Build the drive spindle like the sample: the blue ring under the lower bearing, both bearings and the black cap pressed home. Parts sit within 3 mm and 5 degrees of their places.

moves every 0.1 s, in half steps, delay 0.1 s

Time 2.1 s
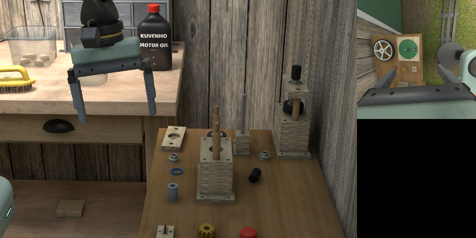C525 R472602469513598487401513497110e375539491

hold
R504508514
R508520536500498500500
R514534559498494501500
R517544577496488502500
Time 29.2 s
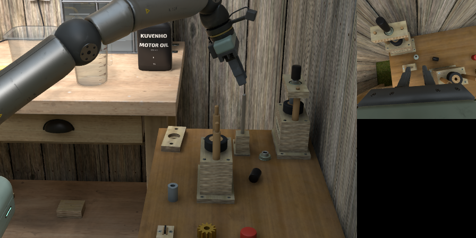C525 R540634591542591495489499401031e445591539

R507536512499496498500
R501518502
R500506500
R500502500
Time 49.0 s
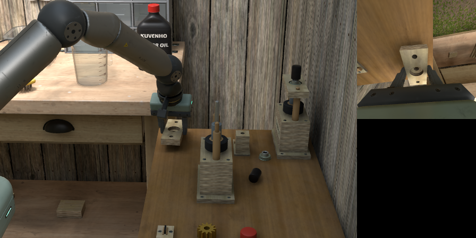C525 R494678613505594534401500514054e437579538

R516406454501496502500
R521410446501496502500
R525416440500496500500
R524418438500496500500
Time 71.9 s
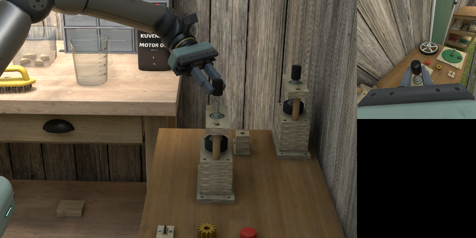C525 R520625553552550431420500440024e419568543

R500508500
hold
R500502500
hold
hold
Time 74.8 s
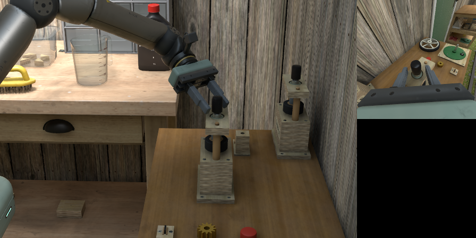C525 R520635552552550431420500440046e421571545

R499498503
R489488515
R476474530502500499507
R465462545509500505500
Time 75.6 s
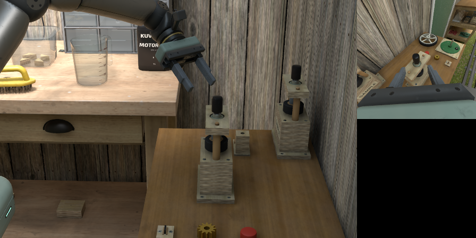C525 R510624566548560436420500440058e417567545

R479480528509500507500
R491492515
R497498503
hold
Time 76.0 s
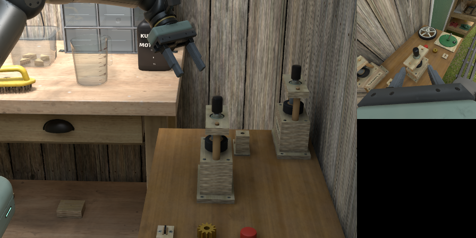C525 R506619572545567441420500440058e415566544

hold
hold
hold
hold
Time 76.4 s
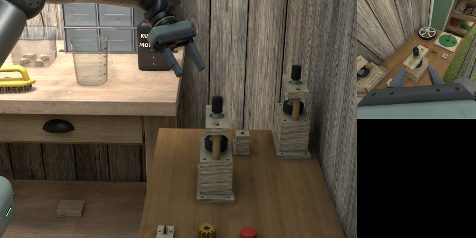C525 R505619572545567441420500440058e415566544

hold
hold
hold
hold
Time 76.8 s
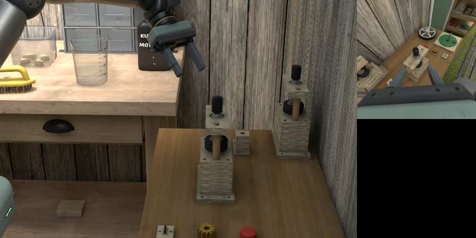C525 R505619572545567441420500440058e415566544

done
